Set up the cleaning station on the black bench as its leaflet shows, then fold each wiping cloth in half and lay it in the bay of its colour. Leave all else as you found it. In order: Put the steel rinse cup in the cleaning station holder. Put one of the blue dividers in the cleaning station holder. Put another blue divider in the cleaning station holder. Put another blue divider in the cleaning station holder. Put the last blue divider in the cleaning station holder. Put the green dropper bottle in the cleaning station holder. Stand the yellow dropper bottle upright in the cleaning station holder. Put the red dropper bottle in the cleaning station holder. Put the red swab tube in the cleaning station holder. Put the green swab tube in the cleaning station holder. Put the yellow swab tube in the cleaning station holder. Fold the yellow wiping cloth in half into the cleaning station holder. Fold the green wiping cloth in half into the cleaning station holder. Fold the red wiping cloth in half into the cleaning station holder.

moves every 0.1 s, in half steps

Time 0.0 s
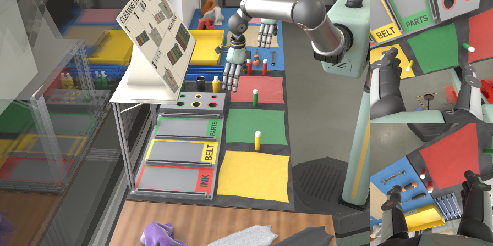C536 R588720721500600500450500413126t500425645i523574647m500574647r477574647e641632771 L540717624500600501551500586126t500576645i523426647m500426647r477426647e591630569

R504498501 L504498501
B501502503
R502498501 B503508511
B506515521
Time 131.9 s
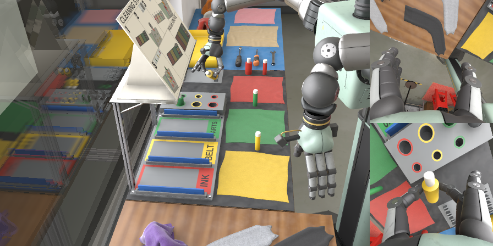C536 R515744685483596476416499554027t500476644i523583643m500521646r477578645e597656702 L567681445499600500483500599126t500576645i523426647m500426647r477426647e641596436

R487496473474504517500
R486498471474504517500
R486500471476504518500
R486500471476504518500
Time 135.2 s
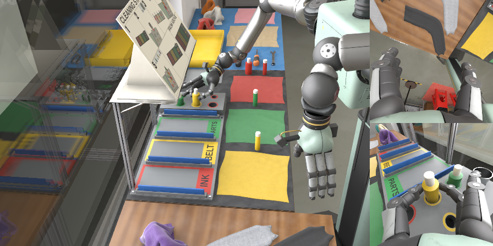C536 R498756658439536429424501565027t500476644i523583643m500521646r477578645e584666697 L566681445499600500483500599126t500576645i523426647m500426647r477426647e641595436

R502508499
R502508499498502499500
R502510499
R504510501500500500500
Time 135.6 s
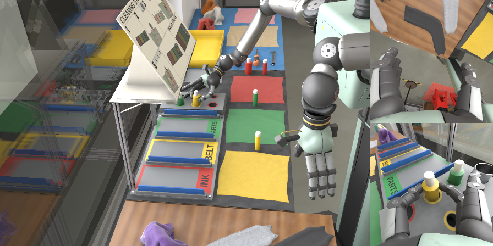C536 R498759658439535429425502566027t500476644i523583643m500521646r477578645e584668697 L567681445499600500483500599126t500576645i523426647m500426647r477426647e641595436

R502508501
R502510499
R502496499
hold
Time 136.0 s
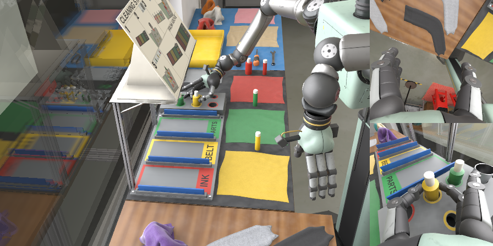C536 R498759658439535429425501566027t500476644i523583643m500521646r477578645e584669697 L567681445499600500483500599126t500576645i523426647m500426647r477426647e640595436

hold
hold
hold
R502498499
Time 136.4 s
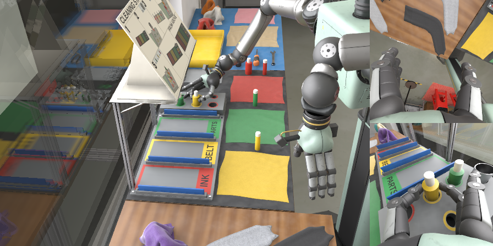C536 R498759658439535429425501566027t500476644i523583643m500521646r477578645e584669697 L567681445499600500483500599126t500576645i523426647m500426647r477426647e641595436

Rt500509498i500503498m500487496
Rt500502500i500501500m500498500
R502498499t500499500m500501500
hold
Rt500499499m500500499
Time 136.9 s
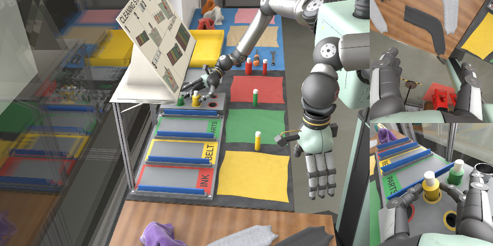C536 R498759658439535429425502566032t500474645i523584643m500523647r477579645e584669697 L566681445499600500483500599126t500576645i523426647m500426647r477426647e641595436

Rt500499500i500499501
Rt500496500i500503498m500504500r500505498
Rt500491500i500510493m500510500r500511494
Rt500491500i500513491m500510500r500515491
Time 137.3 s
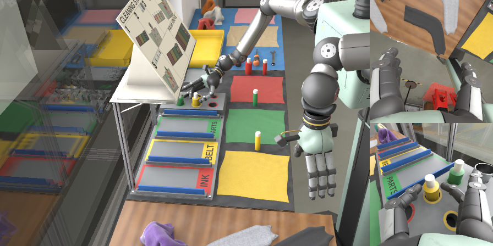C536 R498759658439535429425502566043t500469645i523587641m500529646r477585641e584669697 L567681445499600500483500599126t500576645i523426647m500426647r477426647e641595436

Rt500495500i500511492m500506500r500520486
Ri500512490
Ri500509493r500508494
hold
